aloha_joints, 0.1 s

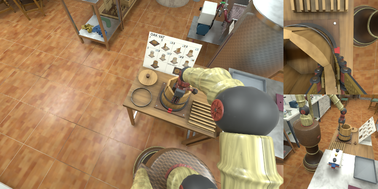R joints -27 -5 70 74 1 44 -75, 458 224 931, -7 -2 -100, -98 -19 7, 15. Torso joints 289. Base. Camera 26 226 1760, 38 23 -90, 53 -85 0
[-0.473, -0.085, 1.227, 1.299, 0.020, 0.769, -1.308, 0.12, 0.289, 0.000, 0.000, 0.000]

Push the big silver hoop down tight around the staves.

[-0.472, -0.076, 1.239, 1.300, 0.023, 0.744, -1.311, 0.10, 0.289, 0.000, 0.000, 0.000]
